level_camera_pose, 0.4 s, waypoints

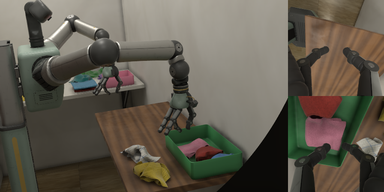R 106 562 1468, 1 100 0, -83 0 -55, 23, tips 0 -21 145, 23 103 129, 0 20 146, -23 100 132. L -228 564 2125, 0 100 0, 92 0 39, 29, tips 0 24 145, 23 -101 131, 0 -23 147, -23 -102 130. Base. Camera 686, -3 27 96, 100 9 0
R526640617501600500417500445023t500500500i500500500m500500500r500500500 L443641781500600500592500539029t500500500i500500500m500500500r500500500 B500500500

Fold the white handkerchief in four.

R507642613499600499435499424031t500497500m500503500r500503497 Li500498498m500501500r500498499
